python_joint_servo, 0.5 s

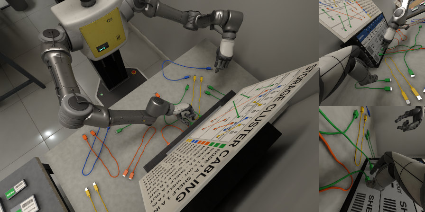R joints 93 36 -113 90 -15 -17 68, 730 73 79, 73 6 -68, -1 100 7, 11, tips 15 31 134, 17 70 136, 7 46 76, -11 44 70. L joints 30 53 6 112 84 -85 -11, 622 350 191, 13 -22 -97, -66 71 -25, 14, tips 15 -29 134, 16 -73 135, 7 -47 80, -11 -44 71. Torso joints 597. Base. Camera 830 -220 941, -29 24 -93, 65 76 -1
right.servo_j([1.617, 0.623, -1.977, 1.563, -0.255, -0.299, 1.181])
right.gripper.move(0.011)
right.move_thumb(0.015, 0.031, 0.134)
right.move_index(0.017, 0.070, 0.136)
right.move_middle(0.007, 0.046, 0.076)
right.move_ring(-0.011, 0.044, 0.070)
left.servo_j([0.525, 0.919, 0.111, 1.953, 1.468, -1.482, -0.183])
left.gripper.move(0.014)
left.move_thumb(0.015, -0.029, 0.134)
left.move_index(0.016, -0.073, 0.135)
left.move_middle(0.007, -0.047, 0.080)
left.move_ring(-0.011, -0.044, 0.071)
torso.move(0.597)
base.move(0.000, 0.000, 0.000)

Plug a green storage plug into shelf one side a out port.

right.servo_j([1.837, 0.870, -2.097, 1.925, -0.054, -0.201, 1.316])
right.move_thumb(0.015, 0.030, 0.134)
right.move_index(0.016, 0.070, 0.136)
right.move_middle(0.007, 0.046, 0.079)
right.move_ring(-0.011, 0.044, 0.071)
left.gripper.move(0.015)
left.move_index(0.016, -0.072, 0.135)
